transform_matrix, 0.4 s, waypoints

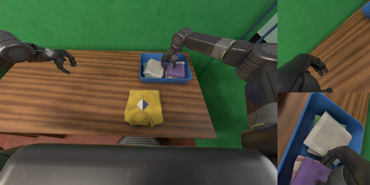R 576 -203 71, 0 -50 -87, 36 81 -46, 35, tips 15 22 124, 23 72 125, 6 72 125, -10 41 65, -22 39 60. L 439 369 190, 1 0 -100, -99 11 -1, 37, tips 15 -21 124, 24 -73 125, 6 -73 125, -10 -40 66, -22 -39 59. Base. Camera 80 3 568, 50 1 -86, 2 -100 0
right matrix: -0.934 0.357 -0.004 0.576 0.312 0.811 -0.496 -0.203 -0.174 -0.464 -0.869 0.071; gripper: 0.035; thumb: 0.015 0.022 0.124; index: 0.023 0.072 0.125; middle: 0.006 0.072 0.125; ring: -0.010 0.041 0.065; little: -0.022 0.039 0.060
left matrix: -0.107 -0.994 0.005 0.439 -0.994 0.107 -0.002 0.369 0.002 -0.006 -1.000 0.190; gripper: 0.037; thumb: 0.015 -0.021 0.124; index: 0.024 -0.073 0.125; middle: 0.006 -0.073 0.125; ring: -0.010 -0.040 0.066; little: -0.022 -0.039 0.059
base: 0.000 0.000 0.000

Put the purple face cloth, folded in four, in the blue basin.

right matrix: -0.933 0.359 -0.001 0.576 0.317 0.823 -0.472 -0.197 -0.169 -0.441 -0.881 0.080; ring: -0.010 0.040 0.066; little: -0.021 0.039 0.059
left matrix: -0.107 -0.994 0.006 0.439 -0.994 0.107 -0.002 0.369 0.002 -0.006 -1.000 0.190; index: 0.024 -0.072 0.125; little: -0.021 -0.039 0.059
